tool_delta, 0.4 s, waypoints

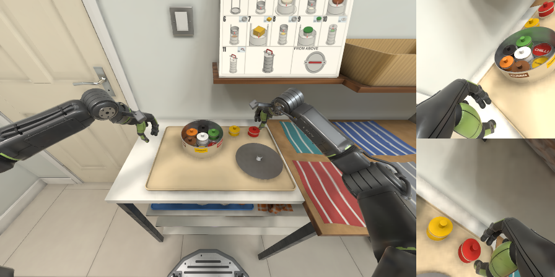R 243 397 529, 1 99 12, 1 -12 99, 37, tips 15 21 124, 24 73 125, 6 73 125, -10 41 66, -21 39 60. L -237 383 422, -1 100 -1, -34 -1 -94, 29, tips 15 -25 124, 24 -69 125, 7 -69 125, -10 -41 65, -21 -39 59. Base. Head 0 43. Camera 1280, 0 68 73, 100 0 0

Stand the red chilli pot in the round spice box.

R502517515500500500498t499500500i500500500m500499500r500500500l500500500 L500500500500500499501t500500500i500501500m500500500r500500500l500500500 B500500500
